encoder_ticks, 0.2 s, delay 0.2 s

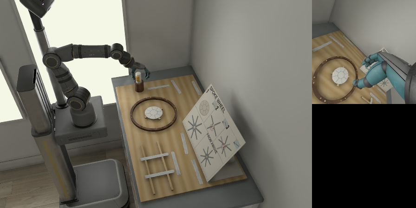R joints 23 -27 16 119 11 50 -8, 398 3 297, 0 -1 -100, 100 -6 0, 51, tips 13 9 105, 18 72 106, 3 74 105. Torso joints 520. Base. Camera 199 -1287 1330, 16 71 -69, 97 -23 -2
2310,1746,2228,3405,2177,2613,1960,51,13,9,105,18,72,106,3,74,105,520,0,0,2048

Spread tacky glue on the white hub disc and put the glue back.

2380,1773,2531,3367,2098,2583,2273,35,13,12,105,18,70,106,3,71,105,520,0,0,2048
